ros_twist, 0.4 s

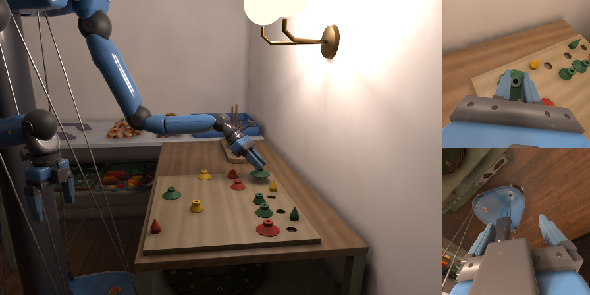R 202 -227 891, 0 0 -100, -8 -100 0, 94. L 694 251 884, 74 -21 -64, -28 -96 0, 24. Base. Camera 794 -830 1276, -22 93 -29, 97 23 1

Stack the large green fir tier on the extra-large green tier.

right_twist: {linear: {x: 0.000, y: 0.000, z: 0.000}, angular: {x: 0.00, y: 0.00, z: 0.00}}
right_gripper: {position: 0.094}
left_twist: {linear: {x: -0.001, y: 0.000, z: 0.050}, angular: {x: 0.00, y: 0.00, z: 0.00}}
left_gripper: {position: 0.000}
cmd_vel: {linear: {x: 0.000, y: 0.000}, angular: {z: 0.000}}
